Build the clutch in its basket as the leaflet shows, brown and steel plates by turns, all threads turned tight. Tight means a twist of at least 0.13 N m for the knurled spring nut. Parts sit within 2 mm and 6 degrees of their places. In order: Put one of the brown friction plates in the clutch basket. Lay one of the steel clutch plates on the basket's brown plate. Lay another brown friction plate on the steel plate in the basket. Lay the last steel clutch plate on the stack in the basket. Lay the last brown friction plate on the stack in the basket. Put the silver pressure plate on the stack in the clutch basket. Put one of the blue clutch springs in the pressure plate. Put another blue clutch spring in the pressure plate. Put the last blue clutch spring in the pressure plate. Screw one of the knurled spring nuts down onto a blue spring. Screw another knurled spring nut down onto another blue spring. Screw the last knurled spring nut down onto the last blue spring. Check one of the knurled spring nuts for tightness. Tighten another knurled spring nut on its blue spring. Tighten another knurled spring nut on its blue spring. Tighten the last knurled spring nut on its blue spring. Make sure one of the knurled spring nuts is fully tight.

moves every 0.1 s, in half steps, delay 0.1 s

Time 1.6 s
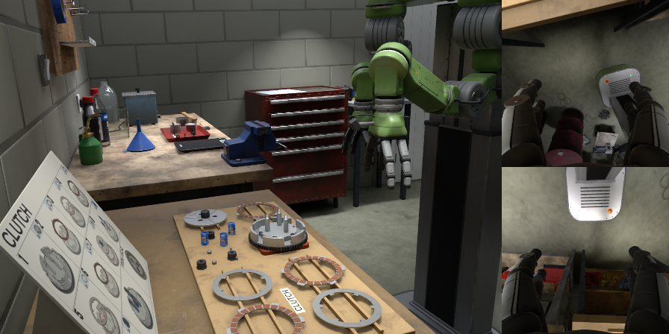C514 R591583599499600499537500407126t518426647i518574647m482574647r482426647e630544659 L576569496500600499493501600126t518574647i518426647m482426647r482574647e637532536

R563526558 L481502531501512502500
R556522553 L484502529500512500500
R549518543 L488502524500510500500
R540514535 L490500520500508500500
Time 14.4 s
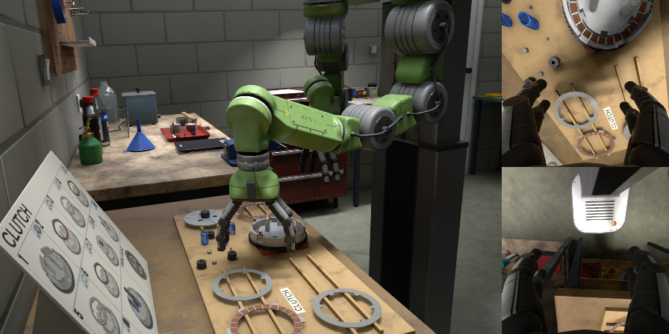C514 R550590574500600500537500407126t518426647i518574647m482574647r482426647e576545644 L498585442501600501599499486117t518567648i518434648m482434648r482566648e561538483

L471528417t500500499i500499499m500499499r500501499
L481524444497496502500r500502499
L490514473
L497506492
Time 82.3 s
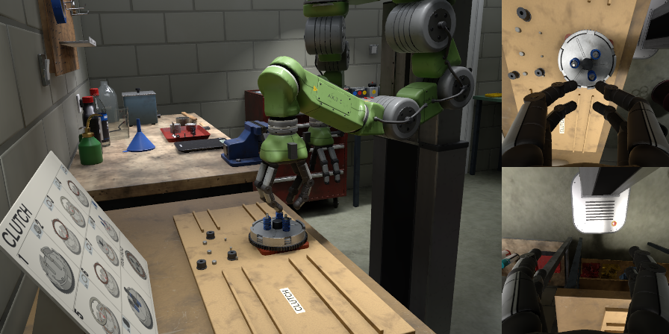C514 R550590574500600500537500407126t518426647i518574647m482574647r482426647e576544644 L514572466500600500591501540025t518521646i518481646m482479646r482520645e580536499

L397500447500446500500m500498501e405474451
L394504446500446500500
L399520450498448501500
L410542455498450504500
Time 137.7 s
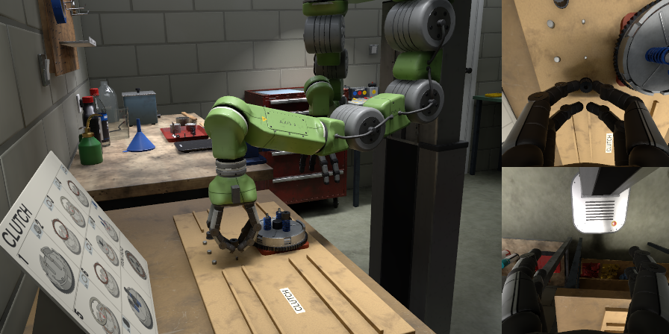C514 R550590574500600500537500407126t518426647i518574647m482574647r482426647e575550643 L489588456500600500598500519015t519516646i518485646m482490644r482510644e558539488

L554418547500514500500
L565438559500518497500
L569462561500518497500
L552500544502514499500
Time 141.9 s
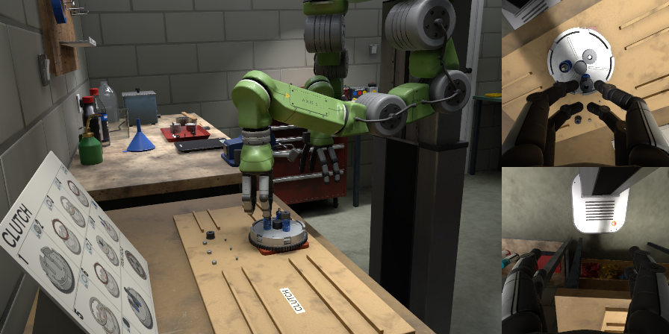C514 R550590574500600500537500407126t518426647i518574647m482574647r482426647e575550643 L502580475500600500494500400023t519521647i518482646m482489643r482511643e573534499

L510498483498378501500t499496500i500503500m500497503r500503503e505500496
L512500486500378500500t499494500i500505500m500501502r500499502e506504498
L515500489501380502500t499494500m500503501r500497501e508506497
L518500491500380500500t500494499i500505500m500504500r500496500e510506500
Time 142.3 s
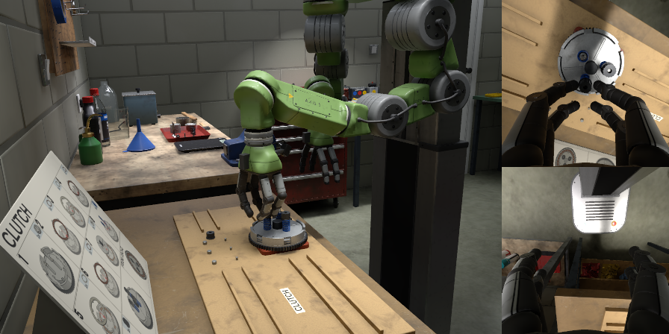C514 R550590574500600500537500407126t518426647i518574647m482574647r482426647e575550643 L503580472500600500572500430019t519518647i518483647m482484647r482516646e573534498

L518500494500388500500t500496498i500504498m500503498r500497498e512504503
L512500496500428500500t500494497i500510496m500508497r500493497e508500501
Re500498500 L504502499500482500500t500491496i500515494m500511495r500489495e503504500
L494500502500546500500t500493497i500512495m500507497r500493497
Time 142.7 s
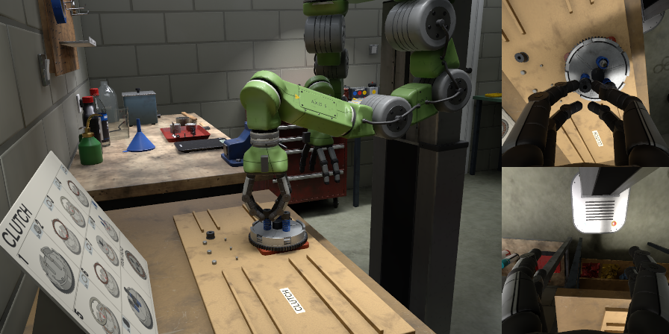C514 R550590574500600500537500407126t518426647i518574647m482574647r482426647e575550643 L506580471500600500600500496015t518515647i518484647m482489645r482511645e576535498

L488500504500594500500t500496499i500508497m500499500r500501500
L485500506500616500500t500497499i500506498m500497501r500503501
L485500511500620500500i500508497m500499500r500501500
L488500514500622500500t500495498i500509497m500501500r500499500e488508501
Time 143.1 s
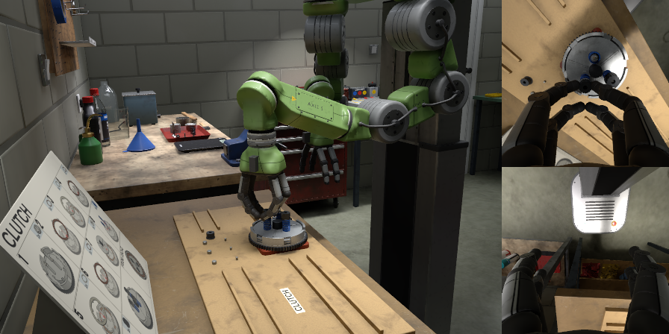C514 R550590574500600500537500407126t518426647i518574647m482574647r482426647e575550643 L504580471500600500584500446015t518515647i518484646m482492644r482508644e573538498

L492500516500622500500t500494498i500510497m500503499r500497499e495502504
L496500518500620500500t500492497i500511496m500504498r500496498e499500506
L500500520500620500500t500491497i500512495m500505498r500495498e504502505
L504500519500622500500i500513495m500505498r500495498e508500507
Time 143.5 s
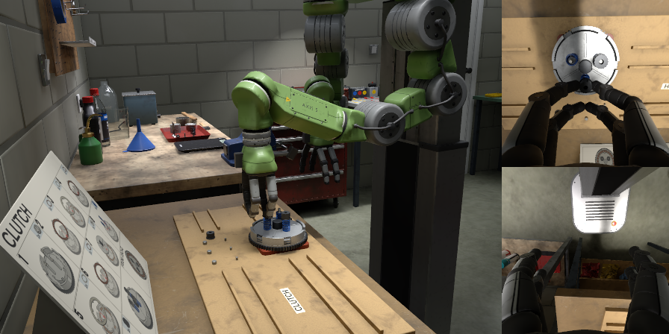C514 R550590574500600500537500407126t518426647i518574647m482574647r482426647e575550643 L502580474500600500514500401014t518515647i518485646m482493644r482507644e572539498

L509500518500622500500t500491496i500512495e510500507
L512500516500622500500e513502508
L512498513501614502500t500493498i500509497m500503499r500497499e515500507
L510498507501570502500t500498499i500503499m500501499r500499499
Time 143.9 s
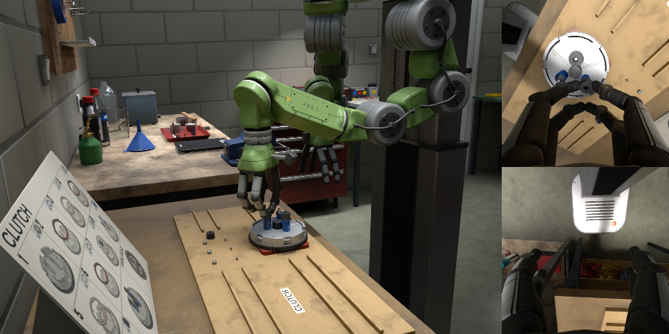C514 R550590574500600500537500407126t518426647i518574647m482574647r482426647e575550643 L503580478500600499434500425014t518515646i518485646m482494643r482507643e574539500

L505496504t500501500i500499500m500499500r500501500
Lt500501500i500499500m500499500r500501500
Lt500501500i500498500m500498500r500502500
Lt500502500i500497500m500497500r500503500
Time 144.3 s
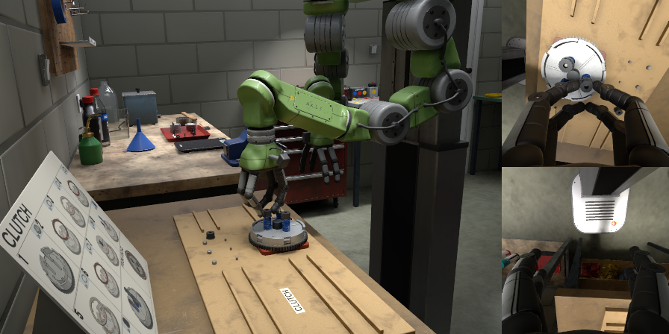C514 R550590574500600500537500407126t518426647i518574647m482574647r482426647e575550643 L504580479499600500414499449018t519518647i518484646m482493644r482508643e575539500

Lt500504500i500496500m500496500r500504500
Li500498500
L500498497500492500500t500501500i500499500m500493502r500506502
L495498494500452500500i500499500m500493502r500507502
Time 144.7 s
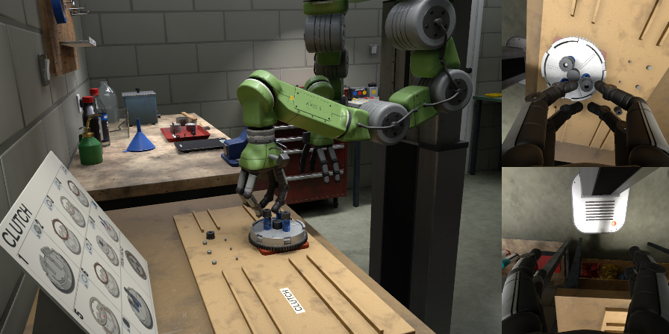C514 R550590574500600500537500407126t518426647i518574647m482574647r482426647e575550643 L504580479499600500415499448024t519521647i518481646m482489644r482511643e575539500

L491498487500408500500m500493502r500507502
L490498483499384498500m500495502r500505502
L493498480500380500500e490482493
L497500482500380500500r500502501e492494493
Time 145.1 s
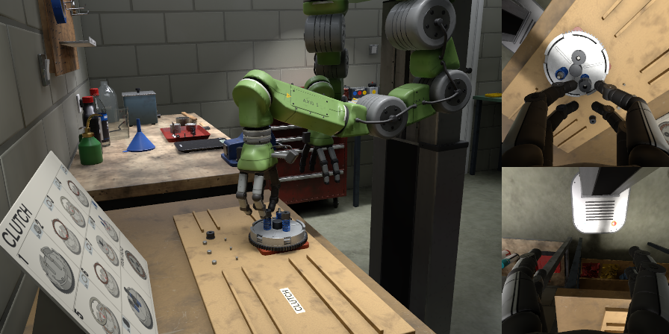C514 R550590574500600500537500407126t518426647i518574647m482574647r482426647e575550643 L502580476500600499462500407024t519521647i518480646m482481646r482519646e573535499

L501500482500378500500m500499500e495498494
L506498481500378500500e499498496
L510498483498380501500t500496500i500502500m500503500r500497500e505500496
L514500485500380500500t500494500i500504500m500505500r500495500e506504498
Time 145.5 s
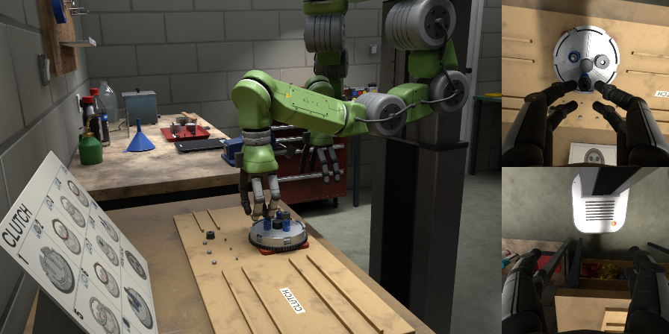C514 R550590574500600500537500407126t518426647i518574647m482574647r482426647e575550643 L502580472500600500546500411024t519521647i518480646m482480647r482520647e572534498

L516498488500378500500t500494500i500504500r500495500e509506498
L518498491500378500500t500495500i500504500m500505500r500495500e511506502
L516500495500388500500t500498499i500503499m500503499r500497499e512502503
L512502499500428500500t500494497i500507497m500507497r500493497e510502503
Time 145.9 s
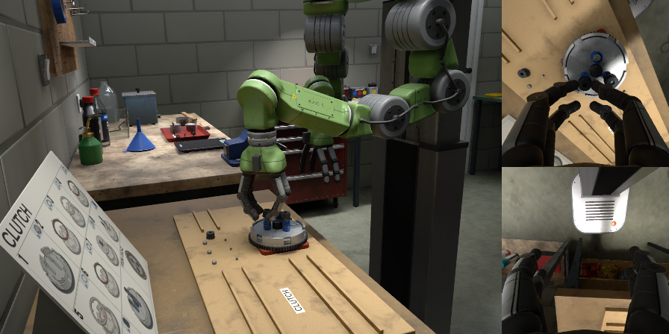C514 R550590574500600500537500407126t518426647i518574647m482574647r482426647e575550643 L505580470500600500597500476017t518515647i518482647m482486647r482514647e574535498

L503502500500482500500t500491495i500512495m500510495r500490495e503504500
L494502502500546500500t500492496i500510496r500492496
L486500505500594500500t500496498i500505498m500501500r500499500
L484500509500616500500t500497499m500497501r500503501
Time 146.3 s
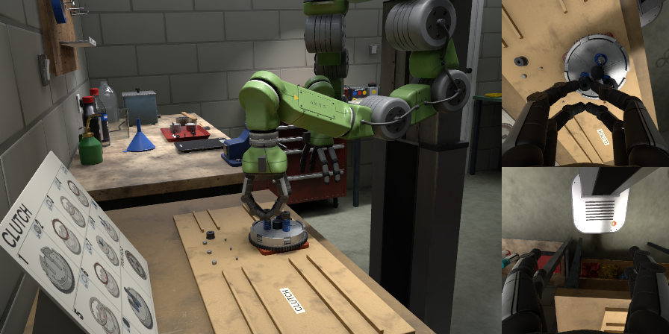C514 R550590574500600500537500407126t518426647i518574647m482574647r482426647e575550643 L505580470500600500597500475014t518514646i518484646m482493643r482507643e575536498

L487500512500620500500t500496499i500507498m500499501r500501501
L489500515500622500500t500494499i500508498m500501500r500499500
L493500518500622500500t500493498i500509497m500503499r500497499e495502504
L496500518500622500500t500492497i500510496m500504498r500496498e501496504
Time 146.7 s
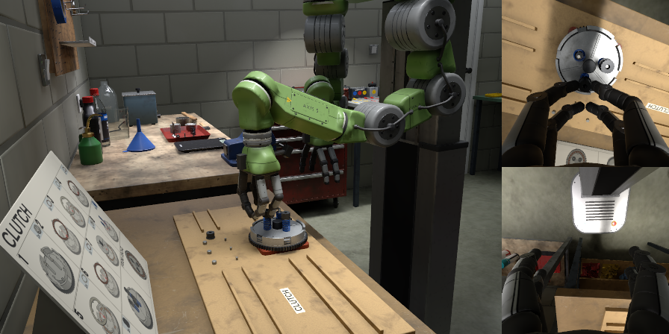C514 R550590574500600500537500407126t518426647i518574647m482574647r482426647e575550643 L502580473500600500545500410015t518514646i518483646m482492644r482508644e571539498

L501500519500620500500i500512496m500505498r500495498e505496506
L506500518500620500500m500504498r500496498e508502507
L509500518500620500500t500492497e510502507
L513500515500622500500e513502508
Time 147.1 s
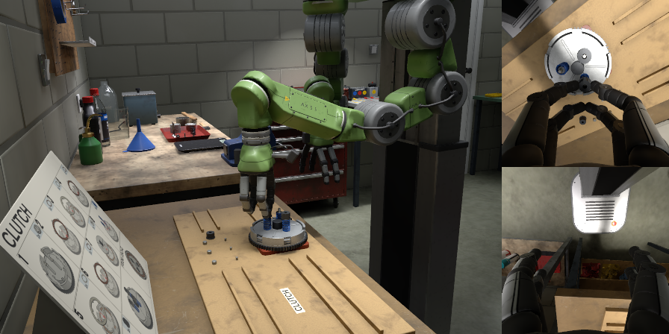C514 R550590574500600500537500407126t518426647i518574647m482574647r482426647e575549643 L501580476500600500462500408014t518514646i518484646m482494643r482507643e572538499

L515498511500614500500t500494498i500509497m500502499r500498499e515500507
Re499506498 L512498506500572500500t500498499i500503499m500501500r500499500e510496503
L506496501500518500500t500501500i500499500m500499500r500501500e503494500
L498496494500454500500t500501500i500498500m500499500r500501500
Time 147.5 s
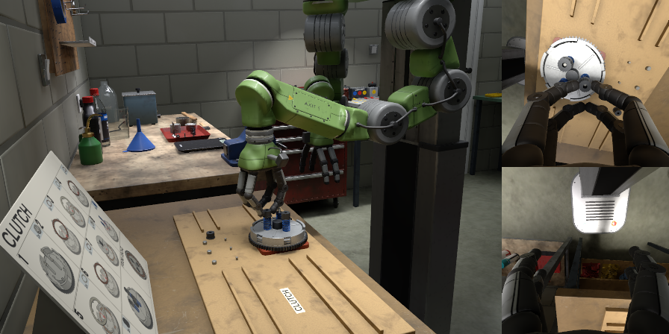C514 R550590574500600500537500407126t518426647i518574647m482574647r482426647e575550643 L503580479500600499414500449015t518515647i518484646m482493643r482507643e574538500

L492498489501406502500t500501500i500498500m500498500r500502500
L491500484500382500500t500502500i500497500m500497500r500503500
L494500482500378500500t500503499i500497500m500496500r500504500e491486494
L497498482500378500500m500494501r500506501e492496493
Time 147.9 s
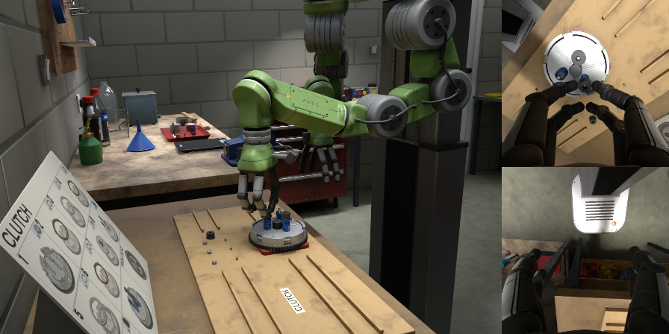C514 R550590574500600500537500407126t518426647i518574647m482574647r482426647e575550643 L502580476501600500463500407020t518517647i518481646m482491643r482509643e573535499

L501498482500380500500t500502500i500499500m500493502r500507502e496498495
L506498481498380501500i500501500m500493502r500507502e501498494
L510498483498380501500t500499501m500498503r500502503e505498496
L514500485500378500500t500495501i500504501m500501502r500499502e506502498
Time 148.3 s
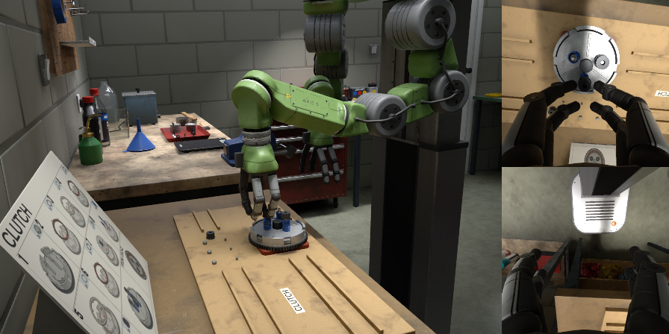C514 R550590574500600500537500407126t518426647i518574647m482574647r482426647e575550643 L502580472500600499546499411024t518520647i518480646m482484645r482517645e572534498

L516498488500378500500t500495500e509504498
L517500493500378500500t500494500i500504500m500504500r500495500e510508500
L516500495500388500500i500506500e512504503
L512502499500430500500t500496498i500505498m500504498r500496498e508502501
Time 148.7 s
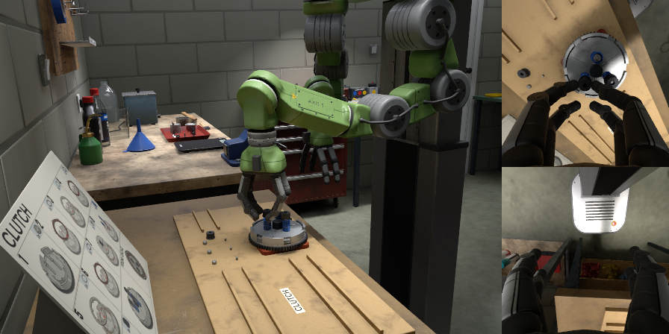C514 R550590574500600500537500407126t518426647i518574647m482574647r482426647e575550643 L505580470500600500597500477017t518515647i518482647m482486647r482514647e574535498

L503502500500482500500t500492496i500509496m500508496r500493496e503502500
L494502502500544500500t500491496i500512495m500510496r500491496
L486500505500592500500t500494498i500507498m500504499r500497499
L483500507500618500500t500494498i500508497m500502500r500498500
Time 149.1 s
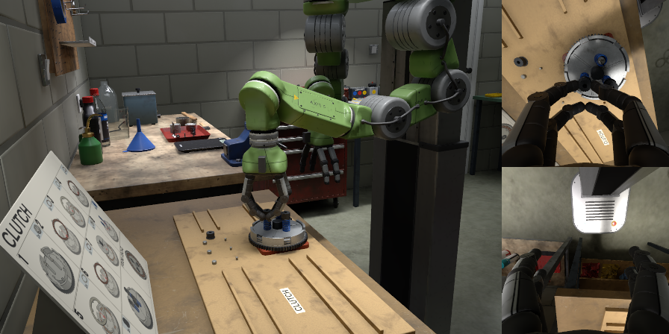C514 R550590574500600500537500407126t518426647i518574647m482574647r482426647e575550643 L505580470500600500597500476014t518514647i518484646m482493644r482507644e575535498

L485500511500622500500t500493497i500510496m500502499r500498499
L489500515500622500500t500491497i500511496m500504498r500496498
L493500518500620500500t500491496i500512495m500505497r500495497e495506504
L496498518500620500500t500490496i500513495r500494497e501498504
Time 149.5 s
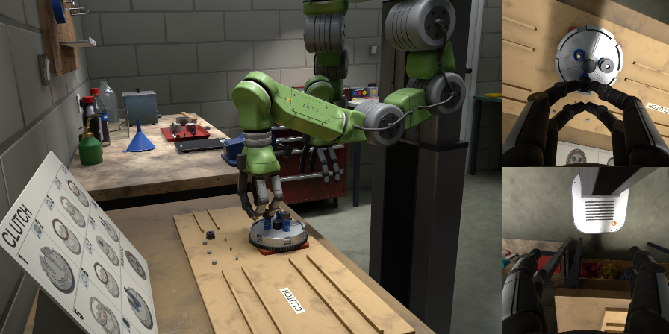C514 R550590574500600500537500407126t518426647i518574647m482574647r482426647e575550643 L502580473500600500545499410014t518514647i518484646m482494644r482507644e572539498

L501500519500622500500m500505498r500495498e505498506
L506500518500622500500e508502507
L510498517500622500500e510500507
L513498515500620500500e513498508
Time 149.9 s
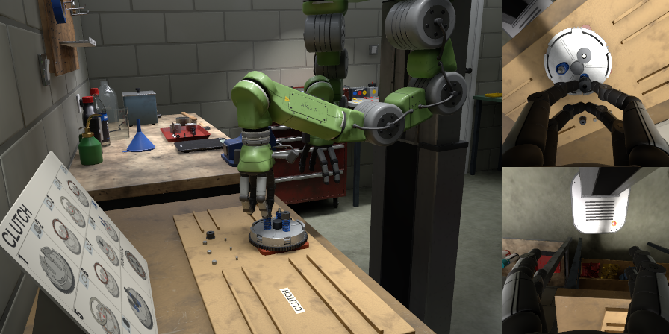C514 R550590574500600500537500407126t518426647i518574647m482574647r482426647e575550643 L501580476500600499461500408014t518514646i518484646m482494643r482506643e572539499

L515500511500612500500t500493498i500510497m500504499r500496499e515500507
L512498506500572500500t500498499i500503499m500501499r500499499e510498503
L508496501t500501500i500499500m500499500r500501500
L503496498502502499500t500501500m500499500
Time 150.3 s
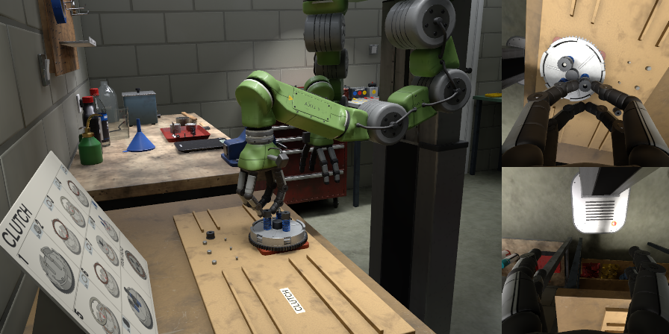C514 R550590574500600500537500407126t518426647i518574647m482574647r482426647e575550643 L503580479500600499414500449016t518515647i518483646m482493644r482507644e574539500

Lt500501500i500498500m500498500r500502500
L502498499500498500500t500502500i500497500m500497500r500503500
Lt500504499i500496500m500496500r500504500
Lm500493501r500506501
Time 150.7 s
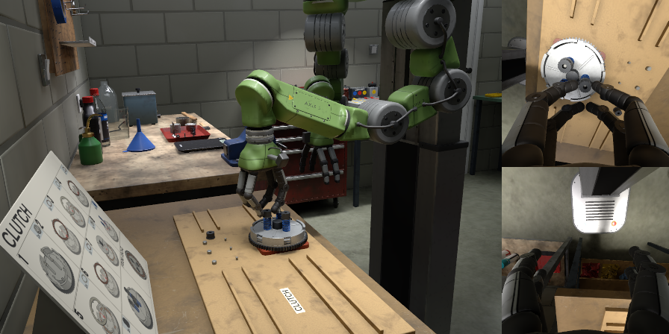C514 R550590574500600500537500407126t518426647i518574647m482574647r482426647e575550643 L504580478500600500414500448020t518517647i518481646m482491644r482509644e574538500

Lt500502500i500499500m500492502r500507502
Li500501500m500493502r500507502
L498500497500474500500m500494502r500506502
L492500493500428500500
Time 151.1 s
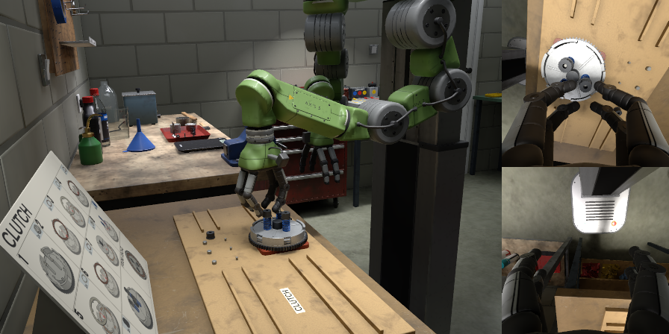C514 R550590574500600500537500407126t518426647i518574647m482574647r482426647e575550643 L504580478500600500415500447025t518520647i518479646m482483646r482517645e574538500

L491500487501394502500
L494500485500382500500e494486495
L497498482500378500500r500501500e494494495
L499498481498378501500m500499500e495498494
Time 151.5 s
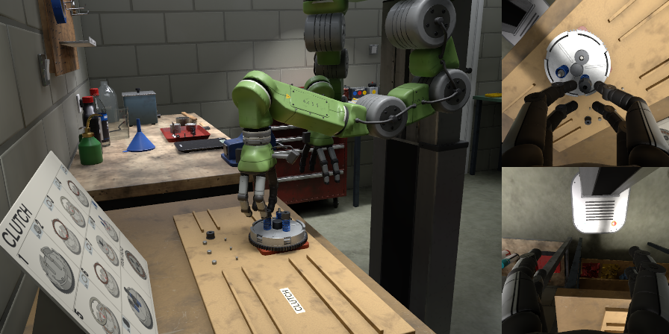C514 R550590574500600500537500407126t518426647i518574647m482574647r482426647e575550643 L502580476501600500472500404024t518520647i518480646m482481646r482519646e573535499

L503498480498378501500e499498496
L507500482500380500500e502498496
L511498485500380500500t501495500i500505500m500505500r500496500e505502496
L515500487500380500500m500505500e508506497
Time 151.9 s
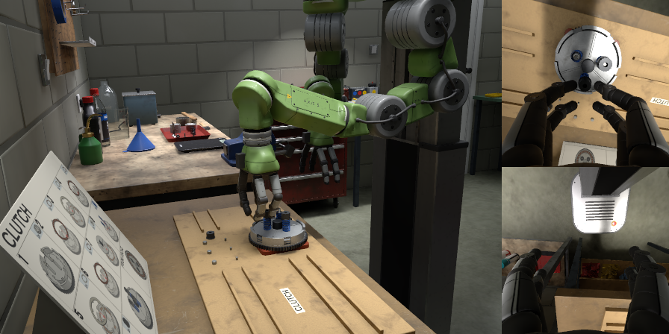C514 R550590574500600500537500407126t518426647i518574647m482574647r482426647e575550643 L502580472500600500555500416024t518520647i518480646m482480646r482520646e573534498

L517500490500378500500t500494500r500496500e510504500
L520500493500378500500t500495500i500499500m500505500r500495500e514500502
L515498497500406500500t500499500i500499500e512492503
L507502500500454500500t500496498i500506498m500504499r500496499e507492502
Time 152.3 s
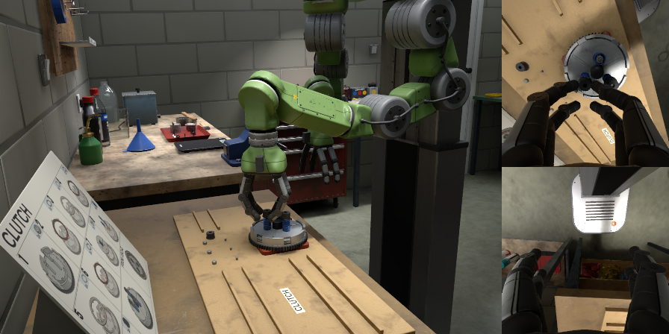C514 R550590574500600500537500407126t518426647i518574647m482574647r482426647e575550643 L506580470500600500599500486017t518515647i518482647m482486647r482515646e575535498

Re499506498 L497502502500516500500t500493496i500512496m500508496r500493496
L489502505500572500500t500491496i500513496m500509496r500492496
L485500506500608500500t500493497i500511496m500505497r500495497
L485500511500620500500t500492497i500512496m500503499r500497499
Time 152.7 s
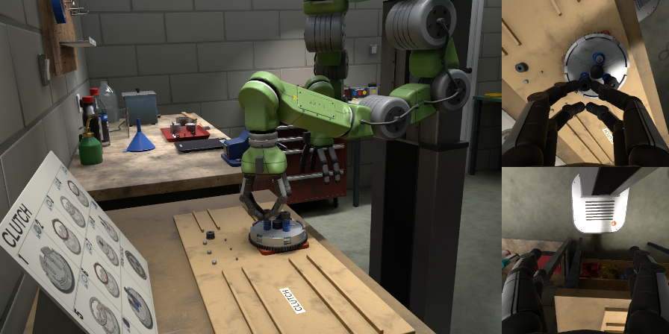C514 R550590574500600500537500407126t518426647i518574647m482574647r482426647e575550643 L504580470500600500594500466014t518514646i518484646m482493643r482508643e574535498

L488500514500624500500i500513496m500503499r500497499
L491498519500624500500t500491497i500514495r500496499
L497500520500624500500e495506504
L500500520500622500500i500513495e501502504
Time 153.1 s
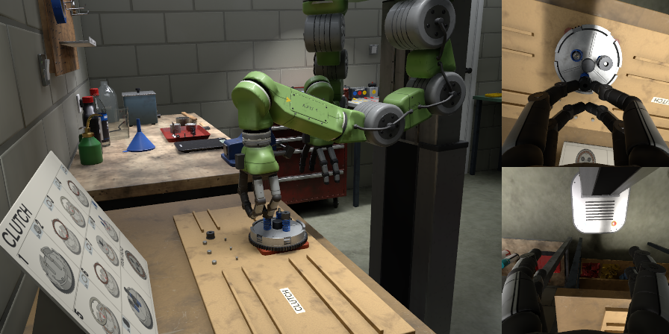C514 R550590574500600500537500407126t518426647i518574647m482574647r482426647e575550643 L501580473500600500535500406014t518515647i518484646m482494643r482507643e572539498

L506500518500622500500m500504498e505500506
L509500518500622500500e509502506
L513500515500622500500e512500506
L517500513500624500500e515502507
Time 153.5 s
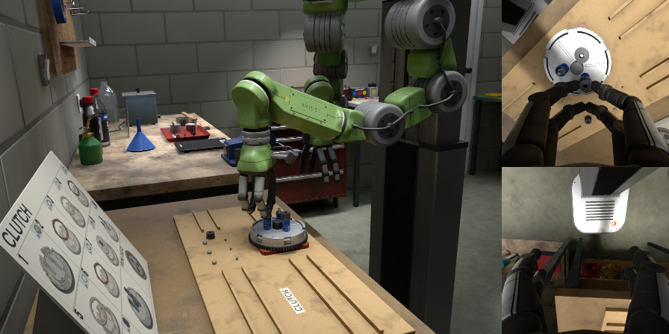C514 R550590574500600500537500407126t518426647i518574647m482574647r482426647e575550643 L501580477500600500452500412014t518514647i518484646m482494643r482507643e572539499

L516498508500596500500t500495498i500507498m500502499r500498499e512504506
L511498502500548500500t500501500i500501500m500500501r500499500e507502502
L502498496500486500500i500499500m500499500r500501500
L495498489500428500500t500501500i500498500m500498500r500502500
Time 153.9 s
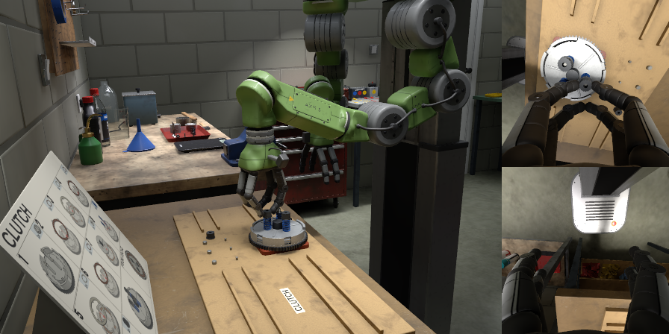C514 R550590574500600500537500407126t518426647i518574647m482574647r482426647e575550643 L503580479500600500415500448016t518516647i518484647m482493644r482507644e574539500

L492498486499394498500t500501500i500498500m500498500r500503500
L493498483500382500500t500502500i500497500m500497500r500503500
L495498484500380500500t500504500i500496500m500496500r500504500e494484495
L500500483500378500500i500498500m500495501r500504501e495494494
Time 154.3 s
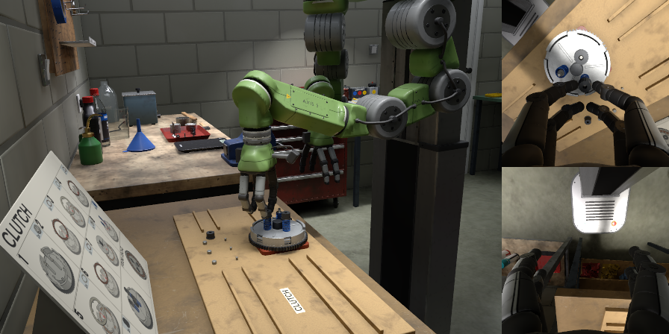C514 R550590574500600500537500407126t518426647i518574647m482574647r482426647e575550643 L502580476500600500472500404021t518518647i518481647m482491644r482510643e573535499

L504500482500378500500m500493502r500506502e498500494
L507500482500378500500i500501500m500493502r500506502e502502496
L511498485500378500500t501494499i500505500m500500502r500500502e505502496
L514498485500380500500e507502500
